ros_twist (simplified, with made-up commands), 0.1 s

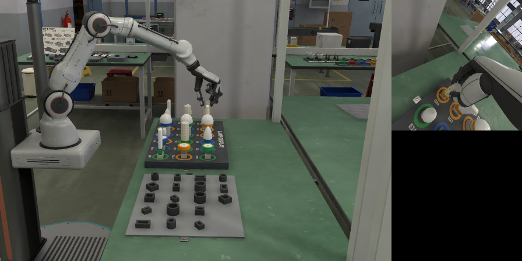R 676 356 136, 0 -1 -100, 93 36 0, 22, tips 22 44 177, 34 86 178, 8 89 177, -14 61 79, -31 59 72. Base. Camera 678 -1632 662, -3 95 -32, 100 3 1

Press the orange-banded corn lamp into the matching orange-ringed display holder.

twist: {linear: {x: 0.000, y: 0.000, z: 0.000}, angular: {x: 0.00, y: 0.00, z: 0.00}}
gripper: {position: 0.007}
thumb: {thumb_x: 0.000, thumb_y: 0.000, thumb_z: 0.000}
index: {index_x: 0.000, index_y: 0.000, index_z: 0.000}
middle: {middle_x: 0.000, middle_y: 0.000, middle_z: 0.000}
ring: {ring_x: 0.000, ring_y: 0.000, ring_z: 0.000}
little: {little_x: 0.000, little_y: 0.000, little_z: 0.000}
cmd_vel: {linear: {x: 0.000, y: 0.000}, angular: {z: 0.00}}
